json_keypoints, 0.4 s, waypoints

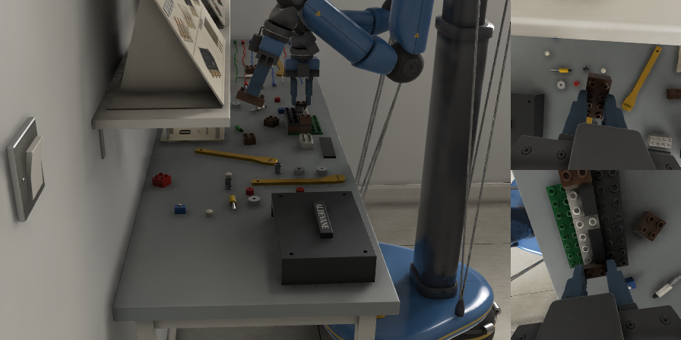R 289 -108 838, 1 10 -100, 100 -2 1, 30. L 445 282 1006, 38 7 -92, -12 -99 -12, 24. Base. Camera 531 1786 1505, -5 -91 -42, -100 6 -1
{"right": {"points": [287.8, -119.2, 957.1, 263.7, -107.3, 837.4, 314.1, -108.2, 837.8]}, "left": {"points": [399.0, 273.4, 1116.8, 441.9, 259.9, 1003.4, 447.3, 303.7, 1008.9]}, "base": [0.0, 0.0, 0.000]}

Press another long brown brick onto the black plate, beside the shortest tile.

{"right": {"points": [288.0, -119.2, 957.8, 256.3, -107.2, 838.1, 321.7, -108.3, 838.6]}, "left": {"points": [383.1, 212.3, 1092.9, 412.5, 202.5, 975.7, 426.6, 233.2, 981.7]}, "base": [-0.1, 0.8, 0.001]}
